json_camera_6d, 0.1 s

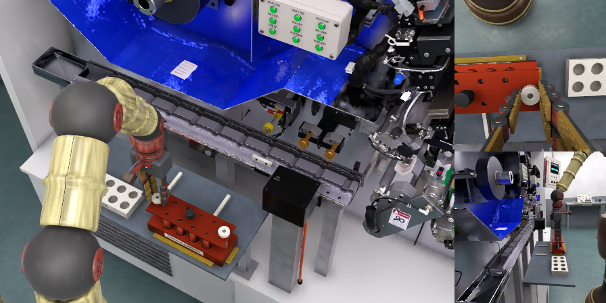R -180 115 1601, 2 64 77, -86 -38 33, 27. Base. Camera 1428, -2 -63 -78
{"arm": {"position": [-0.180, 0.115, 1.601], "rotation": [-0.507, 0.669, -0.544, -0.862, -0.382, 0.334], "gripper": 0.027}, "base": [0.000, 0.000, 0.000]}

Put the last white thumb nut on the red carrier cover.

{"arm": {"position": [-0.181, 0.116, 1.601], "rotation": [-0.669, 0.578, -0.468, -0.743, -0.508, 0.435], "gripper": 0.000}, "base": [0.000, 0.000, 0.000]}
